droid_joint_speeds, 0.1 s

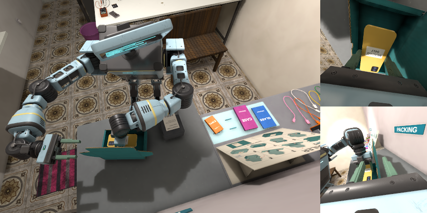R joints 133 39 -96 54 -1 77 97, 648 -178 257, -4 99 -11, 100 4 0, 50. L joints 136 8 -91 72 -73 84 -25, 564 -34 105, 1 -20 -98, 100 1 1, 67. Torso joints 321. Base. Camera 788 196 862, -49 -4 -87, -2 100 -4

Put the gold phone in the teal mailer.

[-0.01, -0.02, 0.00, -0.05, 0.00, 0.02, 0.00, 0.54, -0.30, 0.01, -0.15, 0.11, -0.23, -0.29, 0.02, 0.42, 0.000, 0.000, 0.000, 0.00]
